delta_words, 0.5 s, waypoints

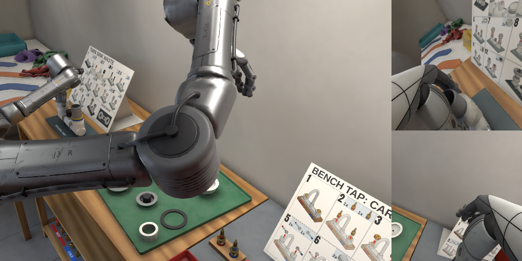R 79 353 770, 0 100 0, 89 0 47, 104, tips 9 -10 133, 25 112 135, 7 113 135, -11 113 131. L -566 730 1434, 0 100 0, 58 0 -81, 53, tips 13 -15 134, 26 -83 136, 7 -84 136, -11 -44 71. Base. Camera 843, 3 51 86, 100 -5 0

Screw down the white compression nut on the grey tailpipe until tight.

R right 0 tipaway 0 L right 0 cw 33 close 18t501483498i499507499m500508498r500500496 B500500500
